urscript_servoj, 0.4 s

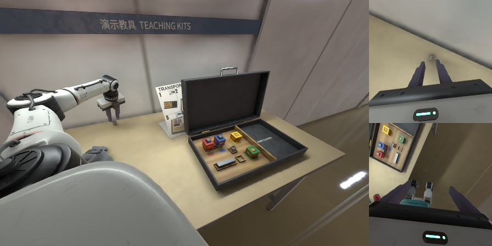R joints 154 11 -129 65 -28 104 -141, 426 -111 1235, 0 0 -100, 0 -100 0, 128. L joints 99 99 -102 62 68 -78 69, 221 847 870, -10 38 -92, 97 23 -1, 36. Torso joints 310. Base. Head 49 36. Camera 128 66 1295, 54 61 -58, 75 -66 0
servoj([2.6836, 0.1930, -2.2485, 1.1369, -0.4845, 1.8107, -2.4582]) # right
rq_move(0) # right
servoj([1.7273, 1.7301, -1.7770, 1.0752, 1.1905, -1.3655, 1.2008]) # left
rq_move(183) # left
set_torso([0.310])
set_base([0.000, 0.000, 0.0000])
set_head([0.8517, 0.6197])

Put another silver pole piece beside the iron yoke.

servoj([2.6825, 0.1920, -2.2485, 1.1349, -0.4843, 1.8119, -2.4587]) # right
servoj([1.7141, 1.6943, -1.7981, 1.0033, 1.2109, -1.3184, 1.1858]) # left
